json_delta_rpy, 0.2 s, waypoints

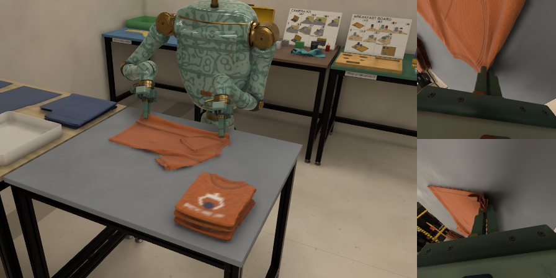R 427 -159 28, 51 27 -82, -85 1 -53, 4. L 427 200 26, 52 26 -82, -85 0 -53, 4. Base. Camera 1673 699 686, -81 -36 -45, -42 91 3

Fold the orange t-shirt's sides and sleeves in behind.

{"right": {"position": {"x": -3.6, "y": -0.4, "z": -0.6}, "rotation": {"roll": 0.0, "pitch": 0.1, "yaw": 0.0}, "grip": 0.03}, "left": {"position": {"x": -3.1, "y": 0.8, "z": -1.5}, "rotation": {"roll": 0.1, "pitch": 0.5, "yaw": 0.0}, "grip": 0.00}, "base": {"forward": 0.1, "left": 0.0, "turn_left": 0.0}}
